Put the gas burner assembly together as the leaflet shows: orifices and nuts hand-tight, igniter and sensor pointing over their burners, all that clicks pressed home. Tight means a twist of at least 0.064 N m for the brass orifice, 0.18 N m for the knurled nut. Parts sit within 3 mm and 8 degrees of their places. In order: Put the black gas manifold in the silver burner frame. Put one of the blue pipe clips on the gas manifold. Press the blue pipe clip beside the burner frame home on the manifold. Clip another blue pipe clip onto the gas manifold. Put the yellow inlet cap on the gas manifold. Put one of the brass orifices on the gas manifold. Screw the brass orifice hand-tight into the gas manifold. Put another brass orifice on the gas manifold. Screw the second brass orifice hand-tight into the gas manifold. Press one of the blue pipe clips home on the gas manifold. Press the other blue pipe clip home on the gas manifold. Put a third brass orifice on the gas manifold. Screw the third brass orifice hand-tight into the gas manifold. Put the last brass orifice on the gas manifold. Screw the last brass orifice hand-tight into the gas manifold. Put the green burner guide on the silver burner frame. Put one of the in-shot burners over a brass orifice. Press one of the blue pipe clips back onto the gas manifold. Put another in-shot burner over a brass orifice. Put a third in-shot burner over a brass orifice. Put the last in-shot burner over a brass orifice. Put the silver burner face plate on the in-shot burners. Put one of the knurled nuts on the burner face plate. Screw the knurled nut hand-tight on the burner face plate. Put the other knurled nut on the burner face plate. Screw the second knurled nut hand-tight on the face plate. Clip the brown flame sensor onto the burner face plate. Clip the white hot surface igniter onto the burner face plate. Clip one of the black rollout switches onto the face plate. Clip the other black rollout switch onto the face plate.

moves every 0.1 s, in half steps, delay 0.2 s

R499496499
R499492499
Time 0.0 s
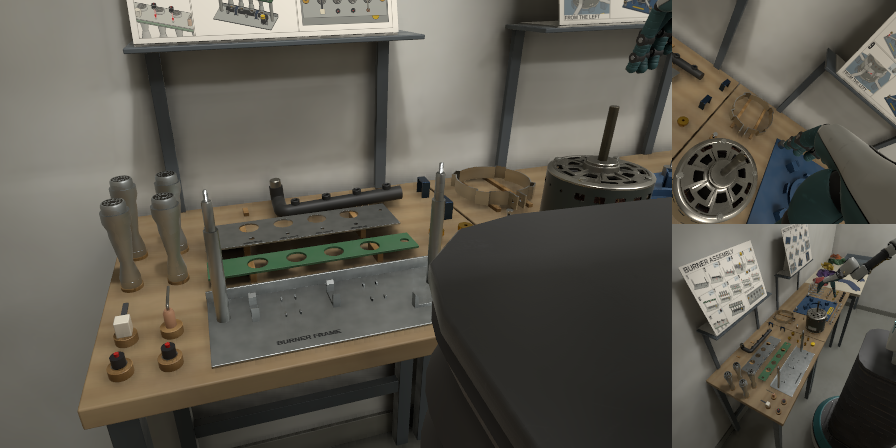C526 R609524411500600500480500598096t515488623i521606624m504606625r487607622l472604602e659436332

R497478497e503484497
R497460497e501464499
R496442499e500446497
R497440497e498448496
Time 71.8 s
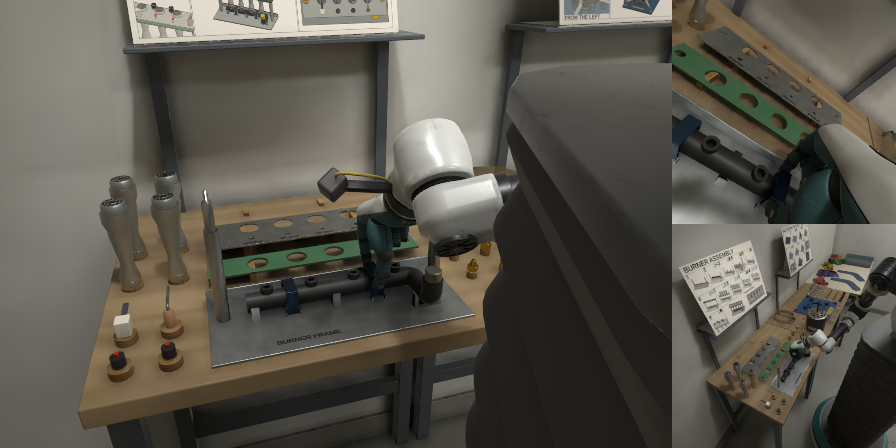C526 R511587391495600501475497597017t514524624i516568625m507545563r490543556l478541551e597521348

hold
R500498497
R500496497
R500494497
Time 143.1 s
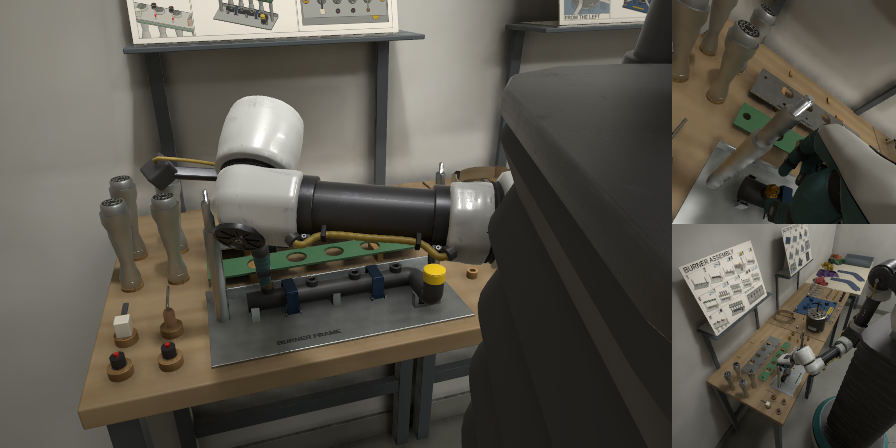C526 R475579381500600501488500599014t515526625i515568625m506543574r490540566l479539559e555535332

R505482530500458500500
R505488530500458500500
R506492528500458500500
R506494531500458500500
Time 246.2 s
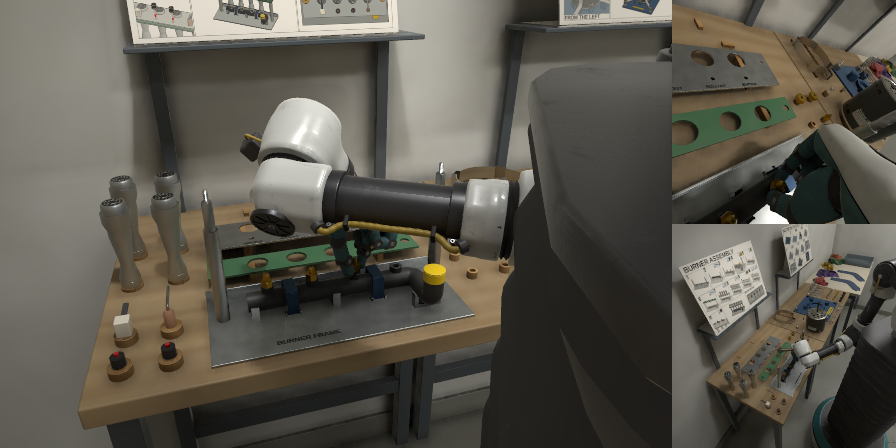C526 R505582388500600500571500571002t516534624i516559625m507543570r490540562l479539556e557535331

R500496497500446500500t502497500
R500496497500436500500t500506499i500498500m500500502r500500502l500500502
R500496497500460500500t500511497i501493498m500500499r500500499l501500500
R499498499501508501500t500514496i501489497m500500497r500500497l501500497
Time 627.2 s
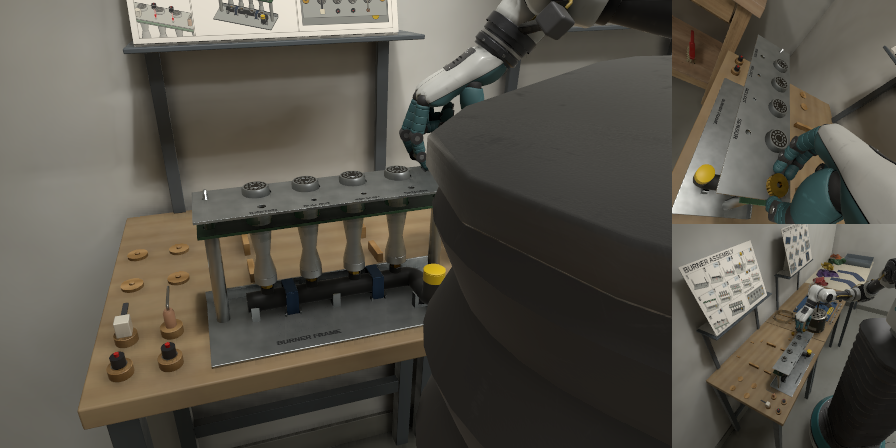C526 R533548397500600500400500506023t515529624i523566625m506567624r490540565l479539559e625511357

Rm500498502
Rt500499500m500495500
Rm500494499
Rm500494499
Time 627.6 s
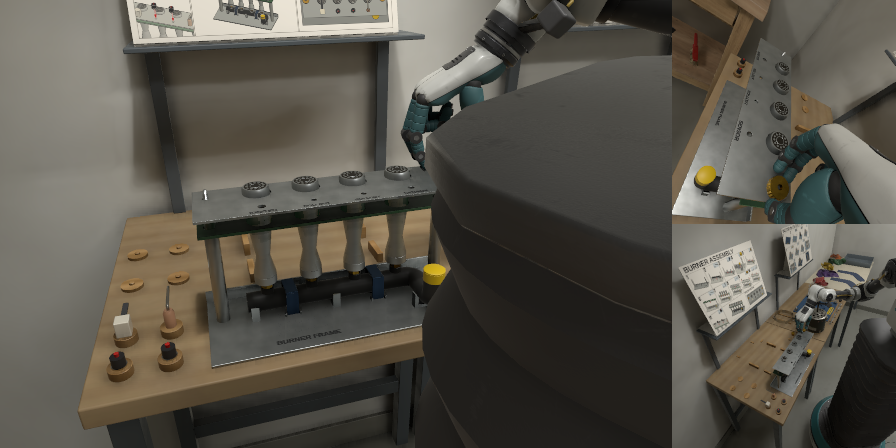C526 R533548396500600500400500505025t515525625i524568625m506564626r490540566l479539560e625510358

Rt501512497i499496499m500495497r500500499l500500499
Rt502520495i499492498m500492496r500500497l501500497
Rt502520494i499491498m499491495
R497498497t501515496i500496499m499491496r500500497l501500497
R497498497500504500500t501517495i499495499m499489496r500500497
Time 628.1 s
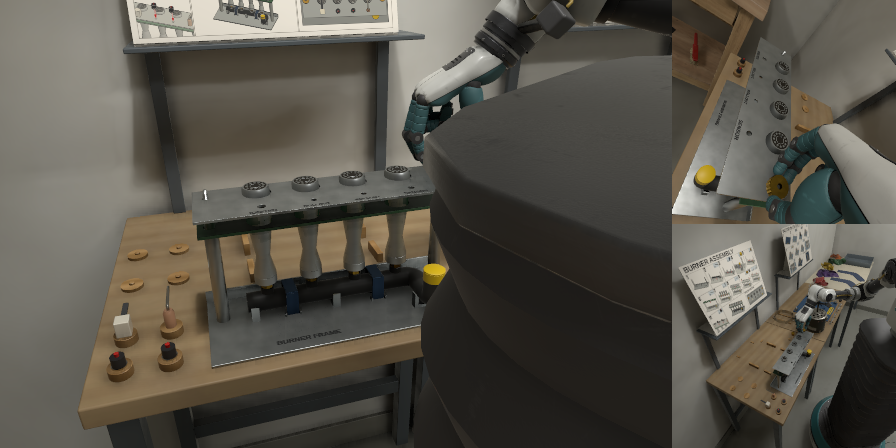C526 R533548397500600500400500505019t515529624i523564624m507562625r490540565l479539559e626510358

R497498497500524500500t502521493i499493498m500487495l500500498
R497498497500544500500t503524492i499492498m500486494r500500497l500500498
R497498497500558500500t504527490i499490497m499485493l500501498
R497498497500562500500t506530488i499489496m499483492r500501497l500501498
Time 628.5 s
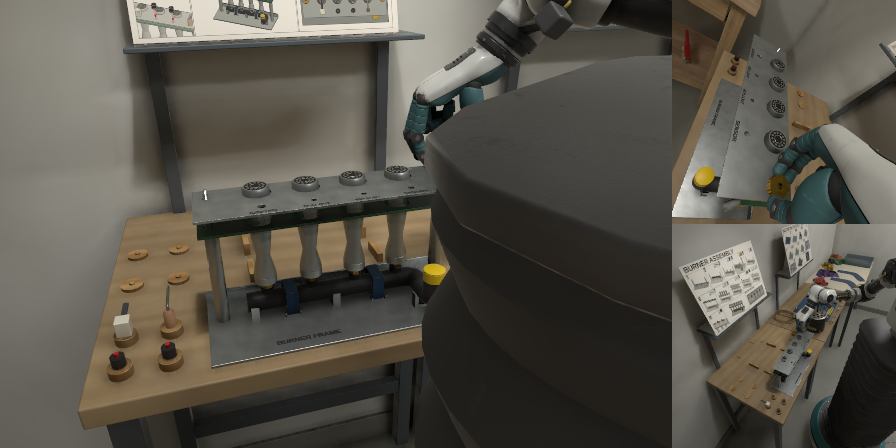C526 R533548397500600500401500514018t514529624i523563624m506562625r490540561l479539555e626511357

R496498496500564500500l500501498
R494498497501566499500t509529488r500501498l500501498
R494498497501564499500t511529489m498483492r500501499
R496498496500564500500
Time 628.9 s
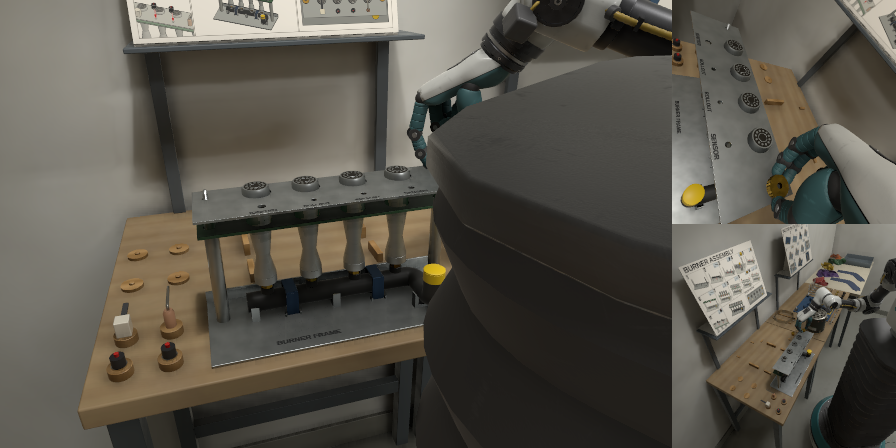C526 R533548397499600500415499552016t509531623i524562624m508562625r490541558l478541552e619522344

R497498497500564500500t514529488r499501499l500501499
R496498499499560499500
R496498499500542497500t515529488i497491497m498482491r500501499
hold
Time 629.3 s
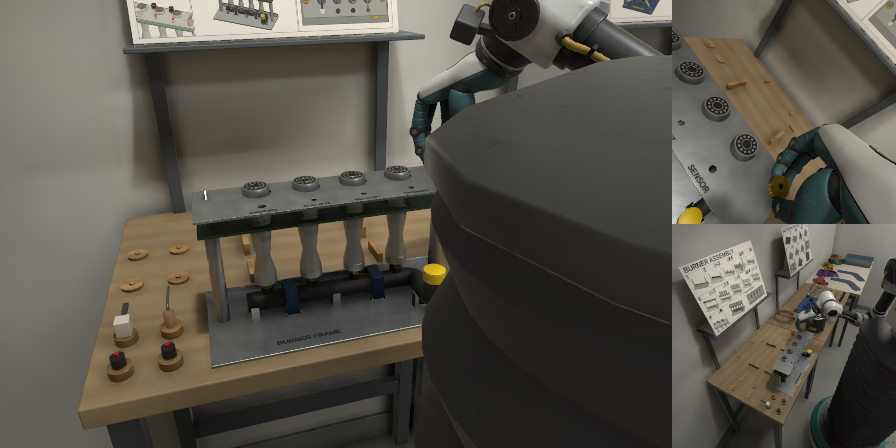C526 R533548397499600500443499582016t509531623i524561624m507562626r490542556l478542551e600533326

hold
Rt515528488i498488496m502486493r500501500
Ri498487495m502488494
R494498497
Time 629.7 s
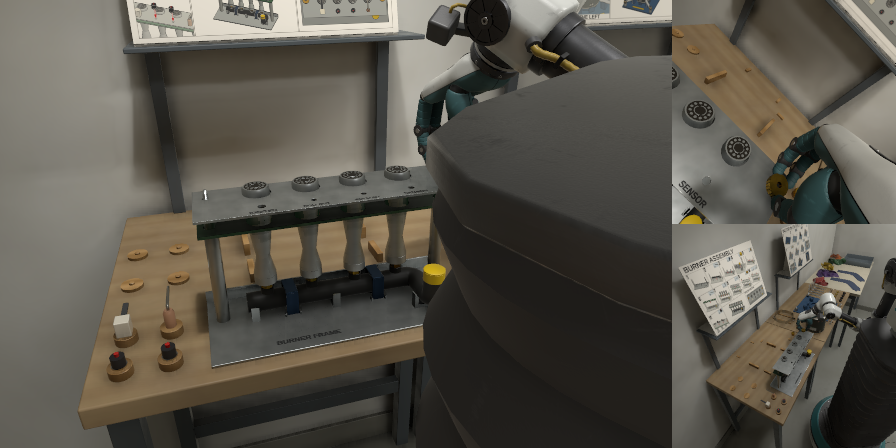C526 R534548397500600500454500589014t511532623i523563624m503559624r490542556l478542551e590535320

hold
hold
hold
Rt509518494i498491497m500492496
Rt502503500i500498500m500499500
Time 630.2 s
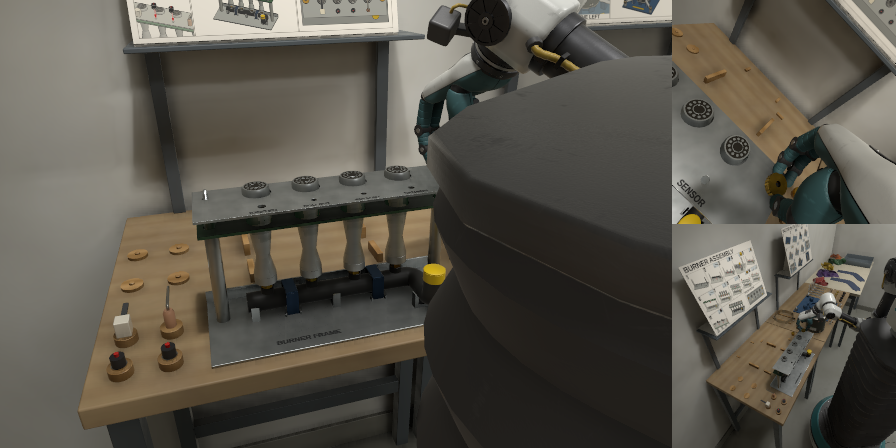C526 R534548397500600500454500589015t512532623i523564624m506559624r490543556l478542551e591535320

Rt500498500i500502500m500501500
R494498497t501497500i500504500m500503500
Rt502492500i500508500m500509500r500499501l500499501
Rt503492500i500508501m500511500r500499502
Ri500502501r500498506l501498505
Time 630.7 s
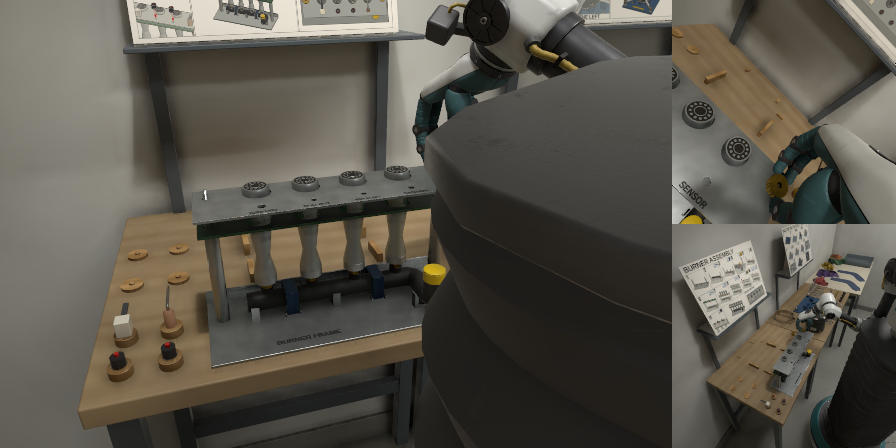C526 R534548397500600500455500589022t512528624i523567624m506563625r490543556l478542551e590535320

Rt502498500m500503500r500499504l501499503
Rt501500501l501499505
Rr500498503l500499504
Rr500498503l500499504
